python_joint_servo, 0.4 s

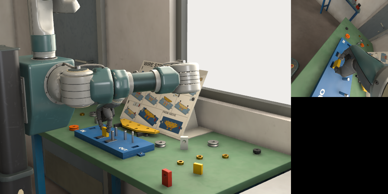R joints 90 24 -102 116 80 -43 8, 378 130 85, 0 -1 -100, 6 100 -1, 14, tips 15 27 124, 15 67 125, 6 45 63, -10 43 56, -22 42 51. Torso joints 665. Base. Camera -621 -1182 602, 66 71 -23, 73 -68 -2
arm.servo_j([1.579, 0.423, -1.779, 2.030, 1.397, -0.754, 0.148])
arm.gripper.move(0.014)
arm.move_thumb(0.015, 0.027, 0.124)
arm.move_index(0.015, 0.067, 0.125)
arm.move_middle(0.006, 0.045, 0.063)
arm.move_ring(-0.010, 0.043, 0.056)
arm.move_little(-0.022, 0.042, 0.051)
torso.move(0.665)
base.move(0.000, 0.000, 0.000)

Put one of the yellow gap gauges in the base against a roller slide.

arm.servo_j([1.544, 0.406, -1.800, 2.012, 1.332, -0.733, 0.181])
arm.gripper.move(0.000)
arm.move_thumb(0.016, 0.041, 0.120)
arm.move_index(0.017, 0.052, 0.121)
arm.move_middle(0.006, 0.044, 0.063)
arm.move_ring(-0.010, 0.042, 0.056)
arm.move_little(-0.021, 0.041, 0.052)
